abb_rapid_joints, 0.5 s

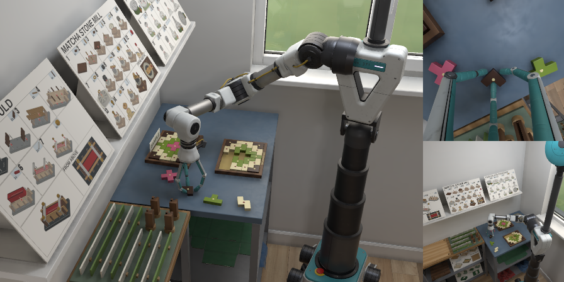R joints -8 50 20 90 -130 96 123, 372 -550 895, 0 0 -100, 72 69 0, 34, tips 0 -23 199, 20 12 200, -20 12 200. Torso joints 522. Base. Camera 1788 285 2198, -74 -39 -55, -46 89 0
MoveAbsJ [-8.4,49.9,19.9,89.5,-130.3,96.4,122.9], vmax, fine, tool0;
g_MoveTo 33.7;
Set_thumb [0.0,-23.2,199.4];
Set_index [20.2,11.9,199.8];
Set_middle [-20.0,11.6,199.7];
Set_torso [522.1];
Set_base [0.0,0.0,0.0];

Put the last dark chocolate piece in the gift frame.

MoveAbsJ [-8.6,50.1,20.1,89.8,-130.1,96.7,123.1], vmax, fine, tool0;
g_MoveTo 12.1;
Set_thumb [0.0,-17.5,198.5];
Set_index [12.9,7.6,197.9];
Set_middle [-13.0,7.4,197.7];
Set_base [0.0,-0.1,0.0];
